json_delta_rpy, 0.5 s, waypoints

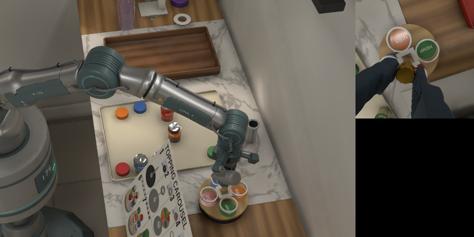R 746 6 144, -1 -1 -100, -22 -98 1, 28. Base. Camera 806 -996 1589, -13 63 -76, 97 23 3

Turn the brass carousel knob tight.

{"arm": {"position": {"x": -9.6, "y": 8.7, "z": 1.6}, "rotation": {"roll": -0.1, "pitch": 0.0, "yaw": -56.9}, "grip": 0.00}, "base": {"forward": 0.1, "left": 0.1, "turn_left": 0.0}}
